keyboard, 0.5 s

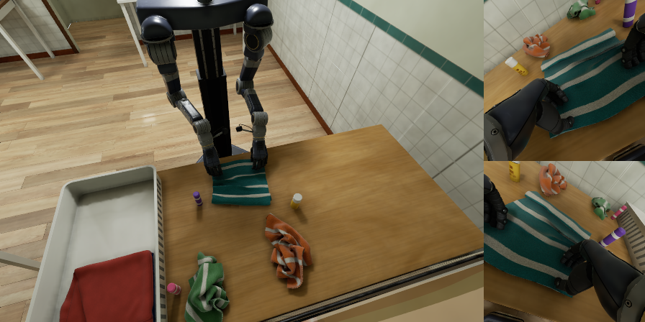R -124 915 627, 18 98 3, 19 -1 -98, 33, tips 15 23 124, 21 71 125, 4 70 125, -12 71 121, -28 74 109. L 49 914 659, -17 99 -3, -18 0 98, 33, tips 15 -23 124, 21 -71 125, 4 -71 125, -12 -72 122, -28 -74 109. Base. Camera 1733, -1 80 59, 100 1 0

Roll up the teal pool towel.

R> f2 w1 x5 thumb 0 4 0 index 0 -5 0 middle 0 -4 1 ring -1 -4 0 little 0 -3 0 L> a1 f2 x4 thumb 0 -3 0 index 0 3 0 middle 0 2 0 ring 0 4 0 little 0 4 0
